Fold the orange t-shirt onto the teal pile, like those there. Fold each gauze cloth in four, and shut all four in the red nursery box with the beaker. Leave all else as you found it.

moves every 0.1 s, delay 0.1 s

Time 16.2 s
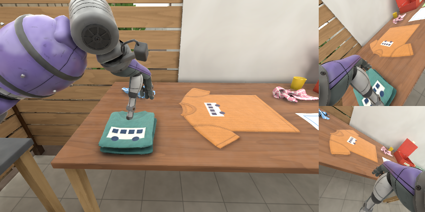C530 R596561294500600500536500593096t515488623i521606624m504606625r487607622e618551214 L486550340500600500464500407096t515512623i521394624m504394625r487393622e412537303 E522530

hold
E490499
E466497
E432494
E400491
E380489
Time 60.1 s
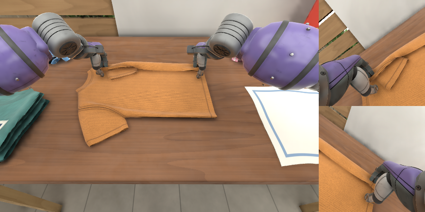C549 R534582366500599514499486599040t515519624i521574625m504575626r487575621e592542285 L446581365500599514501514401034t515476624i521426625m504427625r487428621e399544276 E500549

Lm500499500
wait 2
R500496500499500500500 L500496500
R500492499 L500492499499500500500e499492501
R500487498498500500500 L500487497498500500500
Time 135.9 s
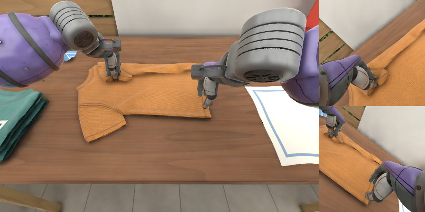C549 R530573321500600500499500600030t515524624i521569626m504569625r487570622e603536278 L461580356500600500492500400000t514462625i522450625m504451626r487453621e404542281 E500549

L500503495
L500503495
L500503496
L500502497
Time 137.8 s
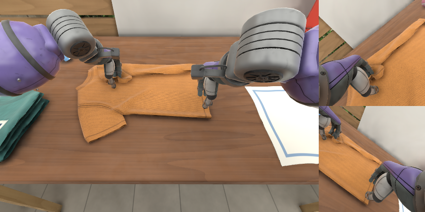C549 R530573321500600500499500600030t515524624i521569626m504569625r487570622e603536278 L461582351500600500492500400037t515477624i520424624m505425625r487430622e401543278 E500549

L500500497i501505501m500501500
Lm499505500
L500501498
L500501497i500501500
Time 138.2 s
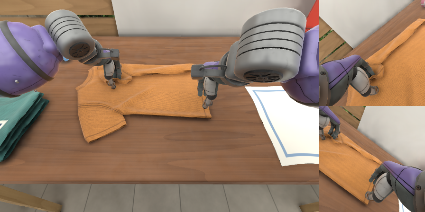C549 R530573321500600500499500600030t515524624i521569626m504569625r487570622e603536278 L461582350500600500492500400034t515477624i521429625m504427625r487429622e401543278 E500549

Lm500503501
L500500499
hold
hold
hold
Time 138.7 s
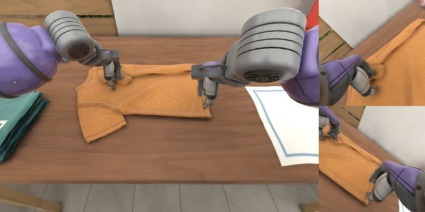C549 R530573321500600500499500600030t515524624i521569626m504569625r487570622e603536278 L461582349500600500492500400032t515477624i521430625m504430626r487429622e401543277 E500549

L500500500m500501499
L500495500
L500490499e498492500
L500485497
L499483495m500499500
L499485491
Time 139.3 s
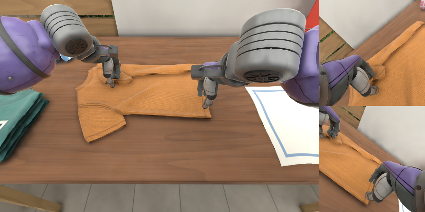C549 R530573321500600500499500600030t515524624i521569626m504569625r487570622e603536278 L461579349500600500492500400032t515477624i521430625m504431625r487429622e400541278 E500549

L499489486
L498493480
L497494477
L496495474500500500500
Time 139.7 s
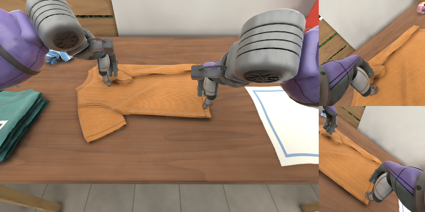C549 R530573321500600500499500600030t515524624i521569626m504569625r487570622e603536278 L461574344500600500492500400032t515477624i521430625m504430625r487429622e398539276 E500549

L496495472
L496497472
L497499472
L497500474e490495488
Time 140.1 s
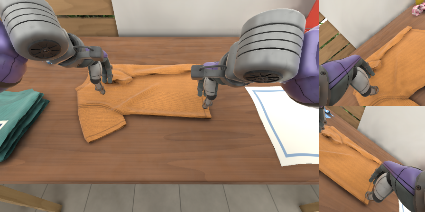C549 R530573321500600500499500600030t515524624i521569626m504569625r487570622e603536278 L459572332500600500492500400032t515477624i521430625m504430625r487429622e392539270 E500549

L497500476
L497501477
L497504477
L497505477
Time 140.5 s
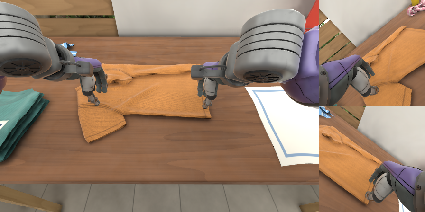C549 R530573321500600500499500600030t515524624i521569626m504569625r487570622e603536278 L458572321500600500492500400032t515477624i521430625m504430625r487429622e388538265 E500549

L497506477
L497507477
L497508478
L499506484
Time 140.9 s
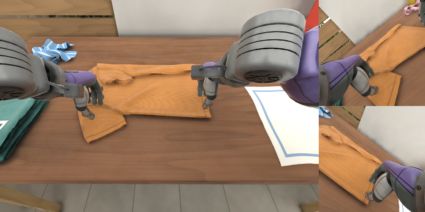C549 R530573321500600500499500600030t515524624i521569626m504569625r487570622e603536278 L457574313500600500492500400032t515477624i521430625m504430625r487429622e385538259 E500549

L499504491
hold
hold
hold
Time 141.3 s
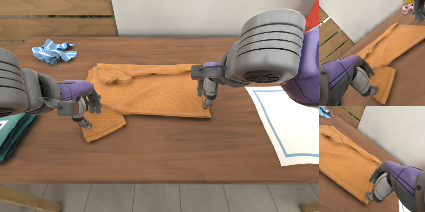C549 R530573321500600500499500600030t515524624i521569626m504569625r487570622e603536278 L456576307500600500492500400032t515477624i521430625m504430625r487429622e383538257 E500549

R501502500t500501500i500499499m500499500r500499500 L500500500500501500500
R501504500 L498501500500503500500
R501506499i500499500 L497502500500504500500
R501508499499499500500 L496503501500505499500
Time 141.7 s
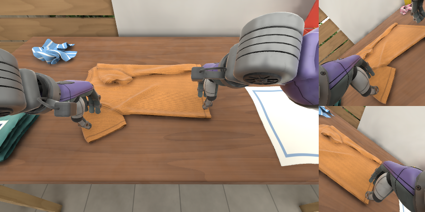C549 R530574321500600500499500600028t515525624i521568625m504569625r487569622e603536277 L456576307500600500490500401032t515477624i521430625m504430625r487429622e383538256 E500549

R501509499 L496504501500506499500
R501510499 L496505500500506500500
R500509499 L497506500500505500500
R500509500 L497506500500504500500
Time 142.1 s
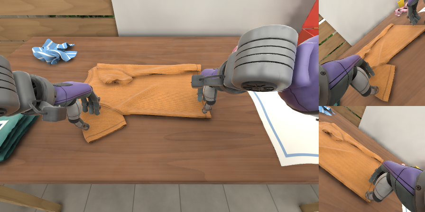C549 R530577320500600499498501600028t515525624i521568626m504569625r487569622e604538277 L454578307500600500483500402032t515477624i521430625m504430625r487429622e381537252 E500549

R500509500 L498507500500503500500
R501509500 L498507500500503500500
R501509500 L499508500
R500509500 L499509500500502500500
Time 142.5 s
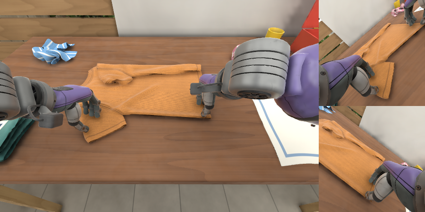C549 R530581320500600499498501600028t515525624i521568626m504569625r487569622e604540276 L453581307500600500477500403032t515477624i521430625m504430625r487429622e380538249 E500549

R500507500 L500508500
R500505500 L500506500500501500500
R500504500
Ri500501500
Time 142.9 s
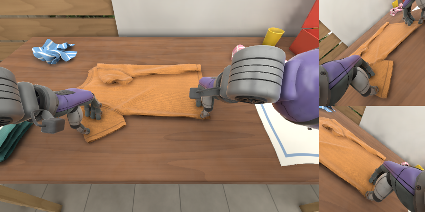C549 R530583321500600500498500600027t515526624i521568625m504568625r487569622e604541276 L453583307500600500475500403032t515477624i521430625m504430625r487429622e380539249 E500549

Rm500500501
Lm500500501
Rt500501500i500498500m500498500r500497500 Lt500497500i500503500m500502501r500503500
Rt500504500i500496500m500495500r500495500 Lt500495500i500505500m500504500r500505500
Ri500496500r500495500 Lm500505500r500505500
Ri500496500m500496500r500495500 Lt500495500i500505500m500505500r500505500
Rt500503500i500496500m500495500r500495500 Lt500495500i500505500m500505500r500505500
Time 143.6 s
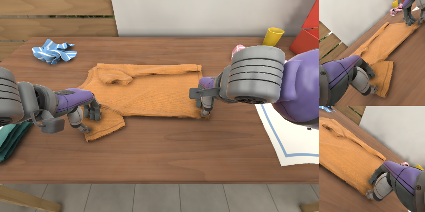C549 R530583321500600500498500600020t515529624i521564625m504564625r487564622e604541276 L453583308500600500475500403024t515473624i521434625m504434625r487434622e380539248 E500549

Rt500503500i500496500r500495500 Li500505500m500505500r500505500
Rt500504500i500495500m500496500r500495500 Lt500495500i500505500m500505500r500505500
Rt500504500i500495500m500495500r500495500 Lt500495500i500505500m500505500r500505500
Rt500504500i500495500r500495500 Lt500495500i500505500m500505500r500505500
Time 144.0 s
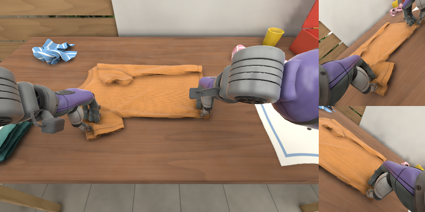C549 R530583321500600500498500600013t515531624i521559625m504559625r487558622e604541276 L453583308500600500475500403014t515468625i521439626m504440625r487440622e380539248 E500549

Rt500504500i500495500m500495500r500495500 Lt500495500i500506500m500505500r500506500
Rt500505500i500495500m500495500r500495500 Lt500495500i500506500m500505500r500506500
Rt500505500i500495500m500495500r500494500 Lt500495500i500506500m500505500r500506500
Rt500505500i500494500m500495500r500494500 Lt500494500i500507499m500505500r500506500
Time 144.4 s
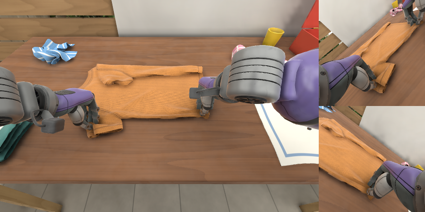C549 R530583321500600500498500600005t515534624i521555626m504555625r487553622e604541276 L453583308500600500475501403004t515464625i521445626m504445625r487446622e380538249 E500549

Rt500506500i500494499m500495500 Lt500494500i500507499m500505500r500505500
Rt500507500i500494499m500494500 Lt500492499i500506498m500506499
Rt501507498m500498499 Lt501494498i499504498m500502499
Rt501514495i499492497m500495497 Lt501488496i499507497m500503498
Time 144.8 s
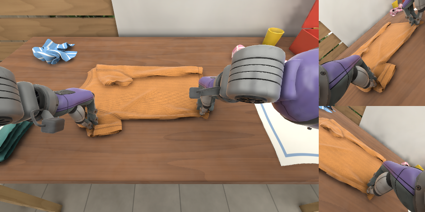C549 R530583321500600500498500600000t515536626i521551626m504551626r487547622e604541276 L453583308500600500475501403000t515462626i522449626m504449626r487452622e380538249 E500549

Rt502519493i499489496m500494497 Lt502482493i498510496m501505497
Lt502479493i499511496
Rt502519494
Rm501494497
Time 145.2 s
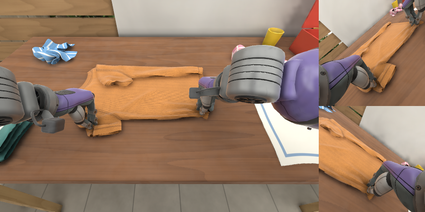C549 R530583321500600500498500600000t515537625i522550625m503550626r487547622e604541276 L453583308500600500475500403000t514462626i521450625m504449625r487453622e380539249 E500549

hold
Ri497489495
hold
hold
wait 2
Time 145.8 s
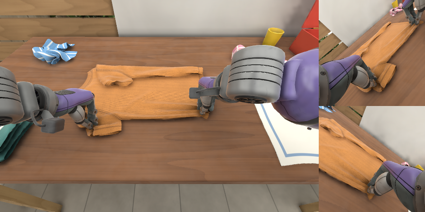C549 R530583321500600500498500600000t514538625i520551626m503550626r487547622e604541276 L453583308500600500475500403000t514461626i522450626m504449626r487453622e380538249 E500549

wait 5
R501502500 L500499501
R501499500499500500500 L500494502499499500500
R500496501498500500500 L500487504498499500500
R500493502498500500500 L500482505497498501500
R500491503498500500500 L500481506497498501500e503492511
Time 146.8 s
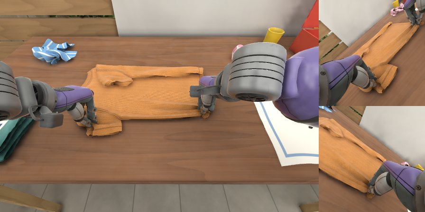C549 R530582321500600498498502600000t514539625i519551626m503550626r487547622e604540276 L453581308500600499476499403000t515461626i522450626m504449626r487453622e380538250 E500549

R500490504497500500500 L500481508498498501500
R500491505497500500500 L500482509497498501500
R500492506497500500500 L500483511497498501500
R500492507497500500500 L501484513497498500500
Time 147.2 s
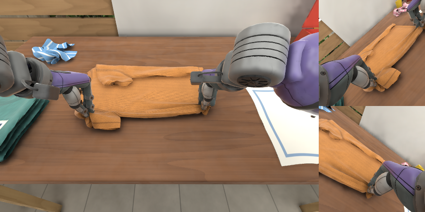C549 R530579322500600495498505600000t514539625i519551626m503550626r487547622e603538277 L453573311499600495479494402000t515461626i522450626m504449626r487453622e382535255 E500549

R500493507496500500500 L500484515497498500500
R500494508496500500500 L500486516496498501500
R500494509496500500500 L500488517496498501500
R500494510496500500500 L500490518496498501500
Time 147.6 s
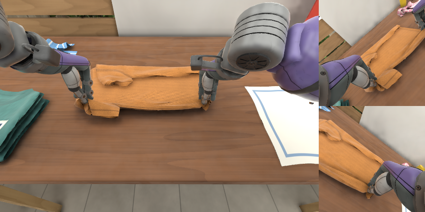C549 R530576324500599490498510599000t514539625i519551626m503550626r487547622e601536279 L453567316499600490482490402000t514461626i522450626m504449626r487453622e385533261 E500549

R500495510496500500500 L500492518496497501500
R500496511496500500500 L500493519496497501500
R500497512496500500500 L500494520496498501500
R500497512495500500500 L500495521496498501500
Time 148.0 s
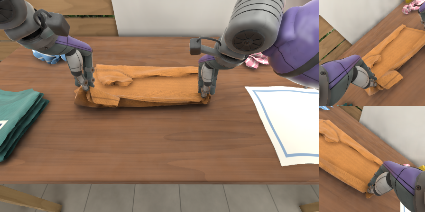C549 R530574328500599484498516599000t514539625i519551626m503550626r487547622e599535282 L453563323498599484485484402000t514461626i522450626m504449626r487453622e390532268 E500549

R500498512495500500500 L500496521496498501500e513494515
R500499510496500500500 L501498517496498501500
R500500508498500500500 L500499512
R500500504499500500500 L500500506499499500500
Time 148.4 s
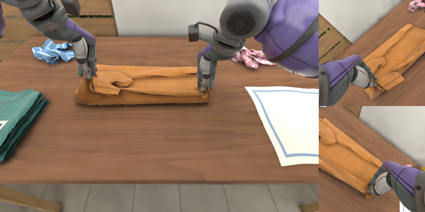C549 R530573333500597477498523597000t514539625i519551626m503550626r487547622e596534284 L453561332497597477489477403000t514461626i522450626m504449626r487453622e395531274 E500549

hold
hold
hold
hold
hold
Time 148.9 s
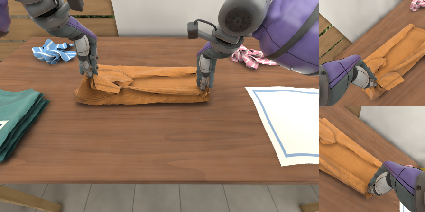C549 R530573334500597476498524597000t514539625i519551626m503550626r487547622e595534285 L453561333498597476489476404000t514461626i522450626m504449626r487453622e396531275 E500549

hold
R500500502499500500500 L500501504498500500500
R500501505497500500500 L499503508497499500500
R500502508495500500500 L499506514496498501500
R500503509494500500500 L499508517495498501500
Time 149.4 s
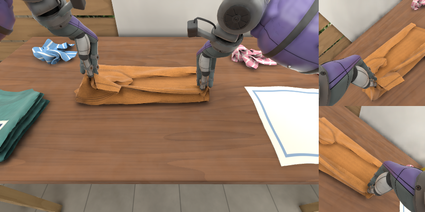C549 R530573336500596473498527596000t514539625i519551626m503550626r487547622e594534285 L453561336498596473490473404000t514461626i522450626m504449626r487453622e397531277 E500549

R500503509494500500500 L500508518494498501500
R500504509494500500500 L500509518494498500500
R500504509495500500500 L499510516495498500500
R500505508495500500500 L499512515495497501500
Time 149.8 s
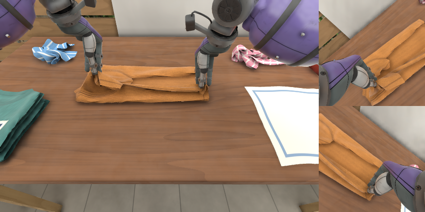C549 R530574339500594465498535594000t514539625i519551626m503550626r487547622e591534288 L453565343498594465493465407000t514461626i522450626m504449626r487453622e403531282 E500549

R499505507496500500500 L499513514496497501500
R500506507496500500500 L500513514496498501500
R500507506496500500500 L499514513496498500500
R500508506496500500500 L499516513496497500500
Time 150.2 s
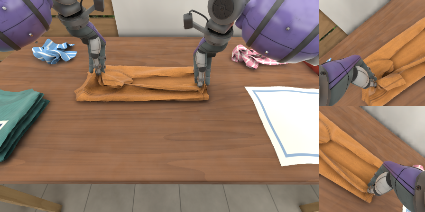C549 R530576342500591459498541591000t514539625i519551626m503550626r487547622e587534290 L452569348499591459497459409000t514461626i522450626m504449626r487453622e409532286 E500549

R500508505496500500500 L499517512497497500500
R500508504497500500500 L500516510497498500500
R501506503498500499500 L499513507498498500500
R500505502 L499510505
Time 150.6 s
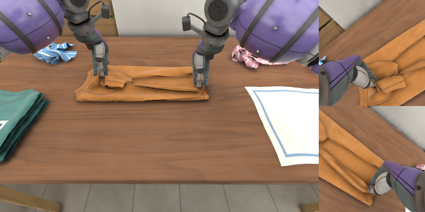C549 R530580344500589454499546589000t514539625i519551626m503550626r487547622e584535291 L452577353501588453500453412000t514461626i522450626m504449626r487453622e414534289 E500549

R499502501499500500500 L500505503500499500500
L500502501
hold
hold
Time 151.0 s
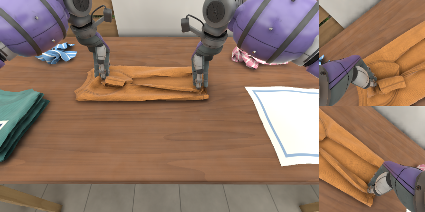C549 R530580344501588453499547588000t514539625i519551626m503550626r487547622e583536292 L452579354501588453501453412000t514461626i522450626m504449626r487453622e416535290 E500549

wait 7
R501500501 L500500502
R500501502 L500501504
R500501503 L501501506
R500501503 L500501508
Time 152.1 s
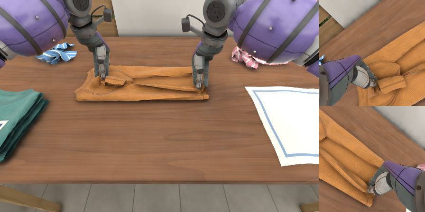C549 R530580344500588453499547588000t514539625i519551626m503550626r487547622e583536292 L452579354501588453501453412000t514461626i522450626m504449626r487453622e416535290 E500549

R500501503 L500501509
R500501504 L500501509
R500501504 L500501509
R500501504 L500501508
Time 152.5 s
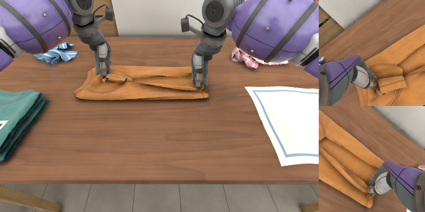C549 R530581346501588453499547588000t514539625i519551626m503550626r487547622e582536293 L452579358501588453501453412000t514461626i522450626m504449626r487453622e420535292 E500549

L501501507
R500500502 L500501505
R500500501
hold
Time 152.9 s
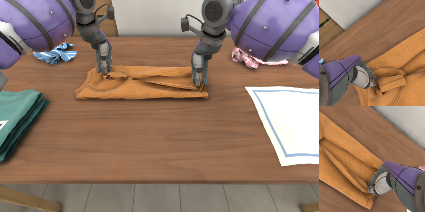C549 R530581347501588453499547588000t514539625i519551626m503550626r487547622e581536293 L452580361501588453501453412000t514461626i522450626m504449626r487453622e423534293 E500549

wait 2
R500500501 L500499501
R500499501t503512495i501493497m501499498r500504500 Lt502487495i498505498m500501499r500496500
R500499501t502498498i502506500m500510499r499515501 L500499501t501502498i499490501m500490500r499486501
R500499501t501486499i501517500m500522501r500522500 L500499501t501514499i500482500m500483500r499475502
